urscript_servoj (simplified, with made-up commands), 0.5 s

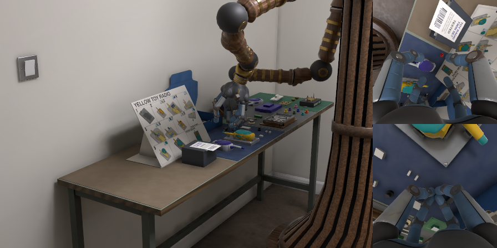R joints -26 6 -6 87 1 -93 39, 519 21 22, 0 0 -100, 99 -13 0, 4, tips 0 -11 177, 14 -1 177, 1 12 176, -13 0 177. L joints 79 79 -147 136 14 -69 -20, 391 353 168, 33 12 -94, 22 96 20, 80, tips 0 50 179, 50 0 179, 0 -50 179, -50 0 179. Torso joints 565. Base. Camera -689 2228 783, 54 -79 -28, -83 -56 -1
right: servoj([-0.4478, 0.1132, -0.1006, 1.5231, 0.0122, -1.6272, 0.6754])
right: rq_move(250)
right: set_thumb([0.000, -0.011, 0.177])
right: set_index([0.014, -0.001, 0.177])
right: set_middle([0.001, 0.012, 0.176])
right: set_ring([-0.013, 0.000, 0.177])
left: servoj([1.3809, 1.3727, -2.5575, 2.3792, 0.2530, -1.2009, -0.3458])
left: rq_move(151)
left: set_thumb([0.000, 0.050, 0.179])
left: set_index([0.050, 0.000, 0.179])
left: set_middle([0.000, -0.050, 0.179])
left: set_ring([-0.050, 0.000, 0.179])
set_torso([0.565])
set_base([0.000, 0.000, 0.0000])

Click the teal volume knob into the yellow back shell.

right: servoj([-0.4487, 0.0948, -0.0693, 1.5432, 0.0061, -1.6390, 1.0235])
right: rq_move(255)
right: set_thumb([0.000, -0.008, 0.175])
right: set_index([0.006, 0.000, 0.173])
right: set_middle([-0.001, 0.004, 0.171])
right: set_ring([-0.007, 0.001, 0.173])
left: servoj([1.3807, 1.3731, -2.5571, 2.3789, 0.2539, -1.2004, -0.3460])
left: set_thumb([0.000, 0.049, 0.179])
left: set_index([0.049, 0.001, 0.179])
left: set_middle([0.000, -0.049, 0.179])
